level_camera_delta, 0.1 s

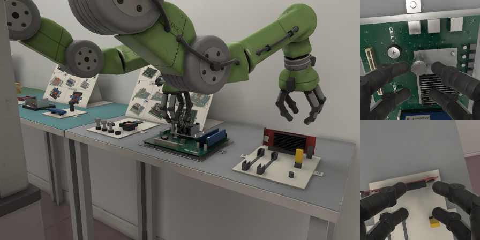R 337 172 742, 30 90 30, 71 0 -71, 30, tips 18 -23 147, 18 23 147, -18 23 147, -18 -23 147. L -7 232 914, 5 100 -5, 65 0 76, 25, tips 19 20 147, 18 -21 146, -18 -19 146, -18 19 146. Base. Camera 1192, 0 25 97, 100 -1 0

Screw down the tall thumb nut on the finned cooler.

R500500500500500500501t500499500i500501500m500500500r500500500 L504499508500440499500t500500500i500500500m500499500r500501500 B500500500
